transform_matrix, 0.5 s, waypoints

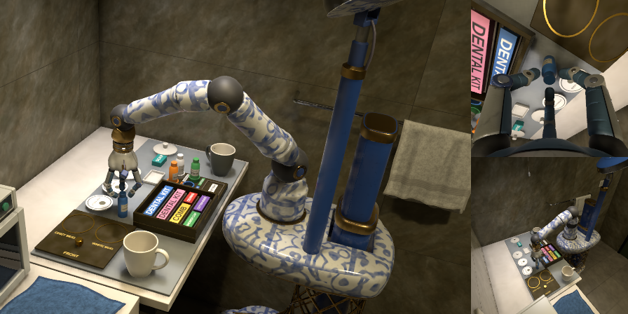R 537 143 923, 0 0 -100, 100 0 0, 35, tips 0 -26 147, 22 13 146, -22 13 146. Base. Camera -69 1313 1798, 19 -85 -48, -95 -28 11
matrix: -0.002 1.000 0.003 0.537 1.000 0.002 0.005 0.143 0.005 0.003 -1.000 0.923; gripper: 0.035; thumb: 0.000 -0.026 0.147; index: 0.022 0.013 0.146; middle: -0.022 0.013 0.146
base: 0.000 0.000 0.000

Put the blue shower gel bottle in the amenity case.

matrix: -0.003 1.000 0.003 0.536 1.000 0.003 0.005 0.142 0.005 0.003 -1.000 0.915; gripper: 0.030; thumb: 0.000 -0.022 0.147; index: 0.019 0.011 0.147; middle: -0.019 0.011 0.147
